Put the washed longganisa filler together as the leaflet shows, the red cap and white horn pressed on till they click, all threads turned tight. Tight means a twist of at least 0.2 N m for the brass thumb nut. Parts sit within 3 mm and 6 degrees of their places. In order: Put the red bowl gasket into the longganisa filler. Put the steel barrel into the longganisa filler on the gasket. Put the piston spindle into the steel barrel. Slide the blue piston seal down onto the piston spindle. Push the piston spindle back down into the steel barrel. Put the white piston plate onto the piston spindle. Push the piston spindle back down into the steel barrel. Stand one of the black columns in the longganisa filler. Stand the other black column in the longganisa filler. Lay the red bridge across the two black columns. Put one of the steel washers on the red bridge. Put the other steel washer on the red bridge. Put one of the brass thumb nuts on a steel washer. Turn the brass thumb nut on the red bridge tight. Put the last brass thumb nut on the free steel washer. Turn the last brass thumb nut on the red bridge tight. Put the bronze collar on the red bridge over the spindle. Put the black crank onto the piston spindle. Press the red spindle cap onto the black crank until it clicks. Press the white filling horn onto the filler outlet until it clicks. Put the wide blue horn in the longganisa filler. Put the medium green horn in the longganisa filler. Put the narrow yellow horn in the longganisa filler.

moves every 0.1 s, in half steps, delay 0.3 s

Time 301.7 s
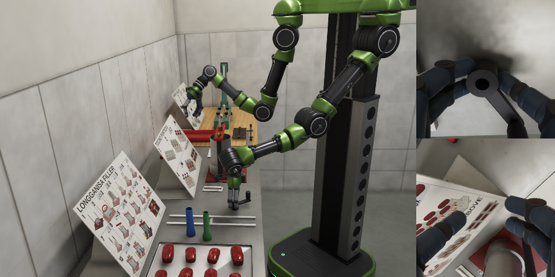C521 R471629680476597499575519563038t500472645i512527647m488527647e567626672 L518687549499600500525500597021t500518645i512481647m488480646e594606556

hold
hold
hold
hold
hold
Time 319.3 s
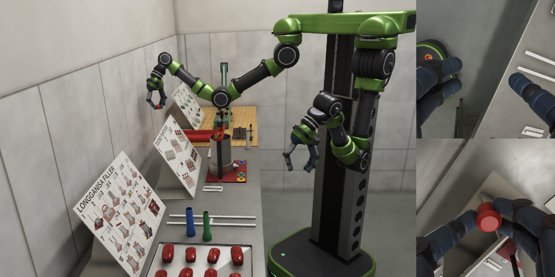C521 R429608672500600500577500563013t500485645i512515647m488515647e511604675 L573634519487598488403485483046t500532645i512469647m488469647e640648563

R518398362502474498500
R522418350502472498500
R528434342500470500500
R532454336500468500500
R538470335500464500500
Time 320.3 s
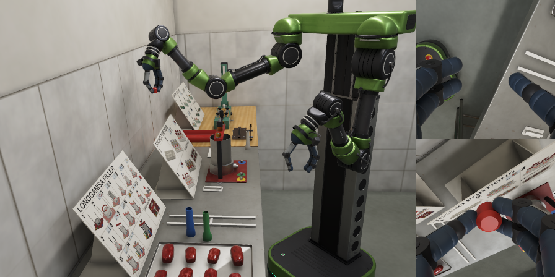C521 R437580619500600502551499586013t500485645i512515647m488515647e504586648 L573634519487598488403485483046t500532645i512469647m488469647e640648563

R570526343502462498500
R576530347500462498500
R580532351500462500500 L502498500
R586534355500464500500
R590534357500464500500t500509497m500489496
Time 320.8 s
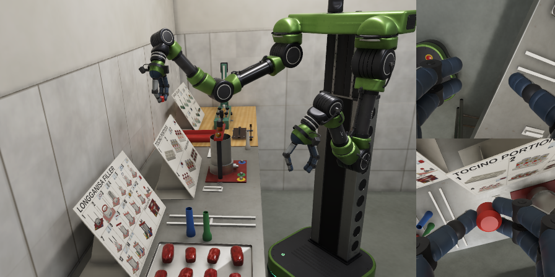C521 R450584584500600503525497597013t500485645i512515647m488515647e511587627 L573634519487598488403485483046t500532645i512469647m488469647e640648563

R596536359500464500500
R600536363500462500500
R604536368500462498500
R608534372500462498500
R614532376500462498500
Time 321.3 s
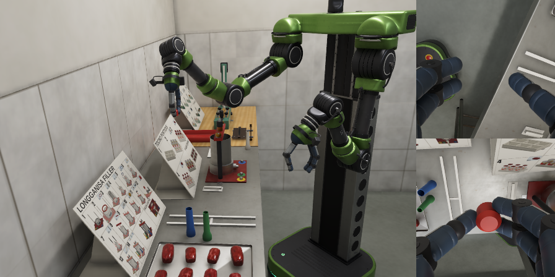C521 R466591559500600504503496600013t500485645i512515647m488515647e519589615 L573634518487598488403485483046t500532645i512469647m488469647e640648563

R620532380500462500500
R626528386500462500500
R630526392500462500500
R633520404500462498500
R633514416500464498500
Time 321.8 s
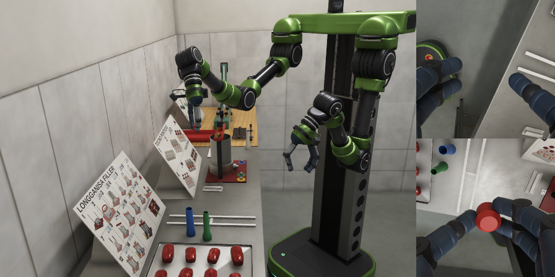C521 R490598531499600505474495596013t500485645i512515647m488515647e533590599 L573634518487598488403485483046t500532645i512469647m488469647e640648563

R623506438500466498500
R609500460500470500500
R590494483500476500500
R572490501500480500500
R548490507
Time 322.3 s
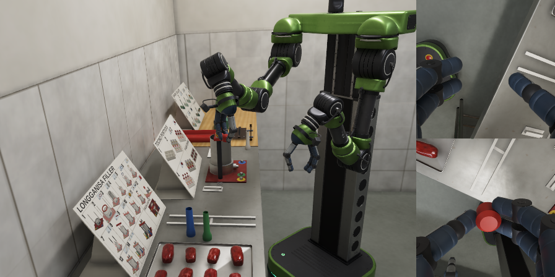C521 R513601516499600505453495588013t500485645i512515647m488515647e544590592 L574634518487598488403485483046t500532645i512469647m488469647e640648563

hold
hold
hold
hold
hold
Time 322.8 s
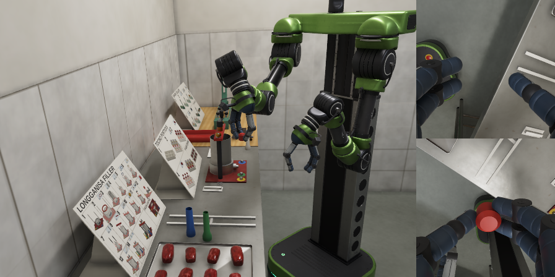C521 R524600515498600505444495583013t500485645i512515647m488515647e550592589 L574634518487598488403485483046t500532645i512469647m488469647e640648563

hold
R500498506
R500500508 L500498506
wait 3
R500498504
hold
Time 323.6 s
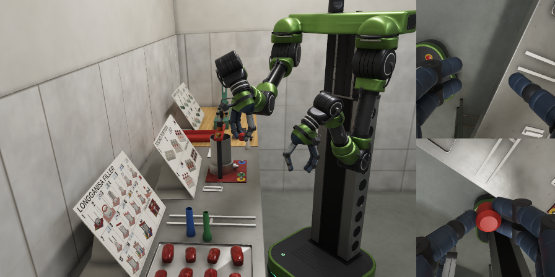C521 R524600515498600505444495583013t500485645i512515647m488515647e550593589 L573634519487598488403485483046t500532645i512469647m488469647e640648563

hold
B499500498
B497499491
B493498480
B488498467
B484497454
B480496444
L502498504 B477496436
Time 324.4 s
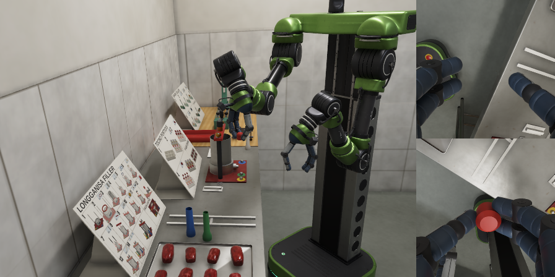C521 R522600519498600505446494584013t500485645i512515647m488515647e549593593 L571634521487598489402485485046t500532645i512469647m488469647e639648564

B475496429
B473496423
B472495420
B471495419
B472496421
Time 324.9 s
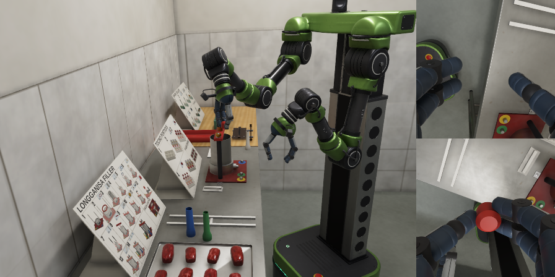C521 R509600553499600505465495593013t500485645i512515647m488515647e552593619 L558634545485598491401485506046t500532645i512469647m488469647e634648572

B473496424
B476496430
B478496437
B481497447
B485497457
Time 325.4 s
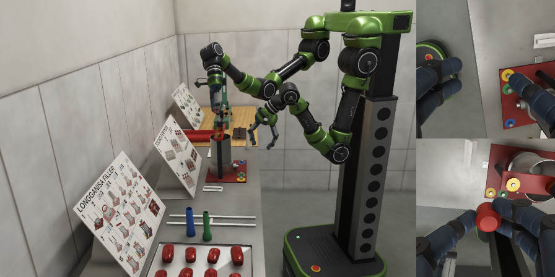C521 R504600603501600505493495600013t500485645i512515647m488515647e563593654 L549634581483598496407485533046t500532645i512469647m488469647e629648586

B490498469
B494498482
hold
hold
hold
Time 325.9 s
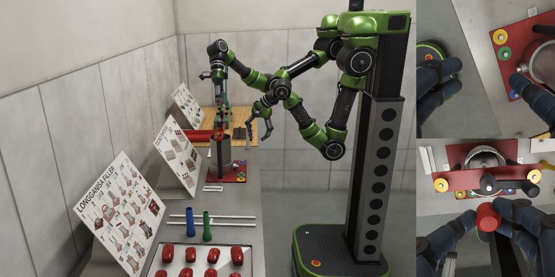C521 R508600635502600505511495599013t500485645i512515647m488515647e576593674 L548634605482598499415485550046t500532645i512469647m488469647e627648595

hold
hold
hold
hold
hold
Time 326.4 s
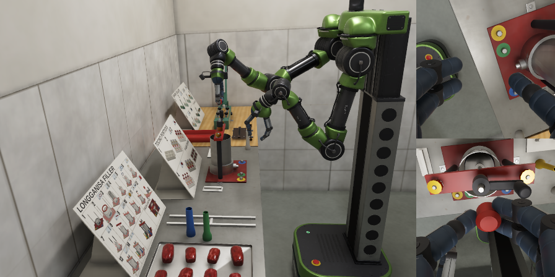C521 R508600635502600505512495599013t500485645i512515647m488515647e576593674 L548634605483598499415485551046t500532645i512469647m488469647e628648595

R500514500
R500530496
R498546494
R498554494
R498552496500500500500
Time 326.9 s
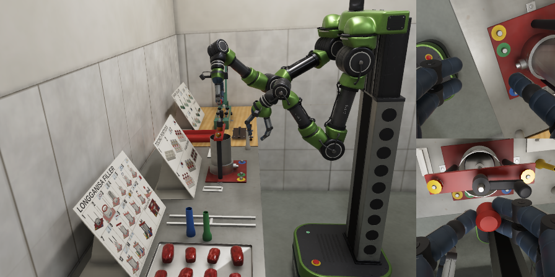C521 R508601635502600505512495599013t500485645i512515647m488515647e576593674 L548634605483598499415485551046t500532645i512469647m488469647e628648595

R502548498
R502532500
hold
hold
hold
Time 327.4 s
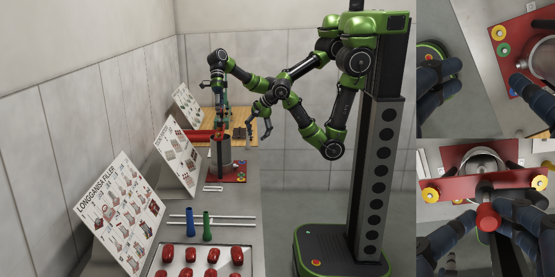C521 R507612634502600505512494599013t500485645i512515647m488515647e579598675 L548634605483598499415485551046t500532645i512469647m488469647e628648595

hold
R502508502t500512495i500490496m500487494
R504516504t500519491i500484494m500482491
R504526504t500522490i500482493m500480491
R504528504
R502526502t500521490m500481491
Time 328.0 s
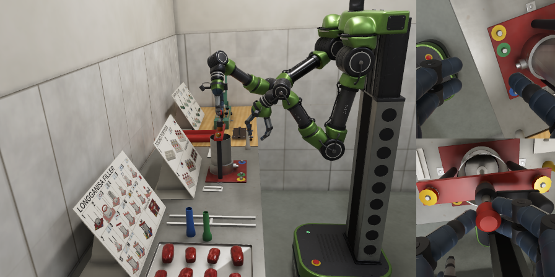C521 R507613634502600505512495599012t500485645i512515646m488514646e579599675 L548634605483598499415485551046t500532645i512469647m488469647e628648595

R502524502
R502524502
R502524502498500500500
R504526502
R504526502
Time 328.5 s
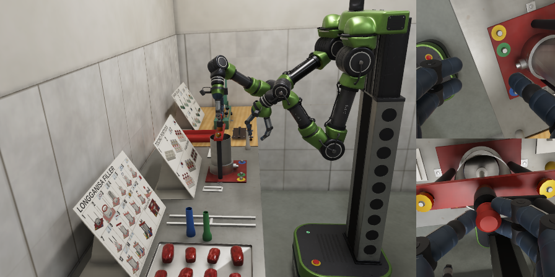C521 R507619634502600505512494599011t500485645i512514647m488514646e580601675 L548634605483598499415485551046t500532645i512469647m488469647e628648595

hold
R504516502
hold
hold
R502506502 L494484510484514506500t500495500i500505500m500505500
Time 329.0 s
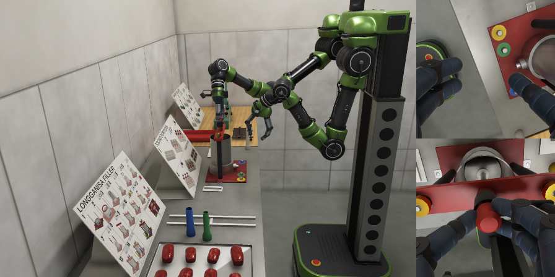C521 R508622634502600504512496599011t500486645i512514646m488514646e581603676 L548634605482598499415485551046t500532645i512469647m488469647e628648595

R504500502t500516493i500487495m500485494 L490466520468526512500
R504498502t500506498i500495499m500495498 L484454530452540517500i500505500m500505500
R504494502t500499500i500501500m500501500 L483450536444548521500t500499500i500501500m500501500
R504476502t500498500i500502500m500502500 L483450540440554523500t500496499i500504499m500504499
R506454504498500502500t500500499i500500499m500499500 L483454540438556521500t500498500i500502500m500502500
R514426520496508508500t500499500i500501500m500501500 L483460540438556521500t500496499i500504499m500504499
